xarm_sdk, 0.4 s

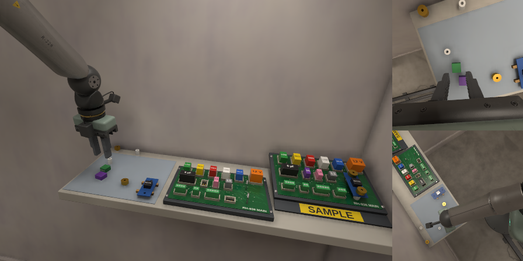R 507 155 70, 12 6 -99, 50 -87 1, 31. Base. Camera 323 -486 401, 61 70 -37, 77 -63 6
arm.set_servo_cartesian([506.8, 155.3, 69.5, 179.6, -8.0, 29.8])
arm.set_gripper_position(236)
base.move(0.0, 0.0, 0.0)

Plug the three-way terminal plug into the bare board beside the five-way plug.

arm.set_servo_cartesian([504.6, 157.4, 59.0, 179.8, -8.1, 28.1])
arm.set_gripper_position(232)
